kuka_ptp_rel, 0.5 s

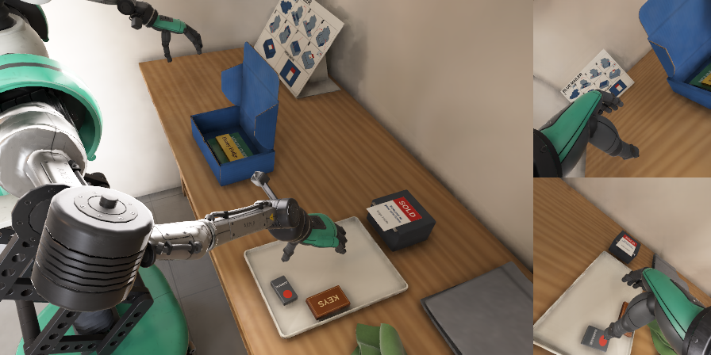R joints 13 102 -38 115 56 -25 54, 434 -426 879, 3 8 -100, 99 -12 2, 96, tips 15 -9 124, 21 102 125, 4 103 125, -12 103 122, -27 101 104. L joints 33 90 -43 111 81 -26 4, 507 361 946, 23 -7 -97, -91 33 -24, 84, tips 15 3 125, 21 -96 126, 4 -97 126, -13 -97 121, -28 -97 106. Torso joints 279. Base. Camera 54 -791 1573, 42 59 -69, 84 -54 5

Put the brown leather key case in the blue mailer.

R: PTP_REL {A1 -7.49, A2 -6.65, A3 3.05, A4 -14.99, A5 15.50, A6 6.84, A7 -22.22}
L: PTP_REL {A1 -0.04, A2 0.11, A3 -0.03, A4 0.00, A5 0.20, A6 0.13, A7 -0.14}
L: GRIP(83.4)
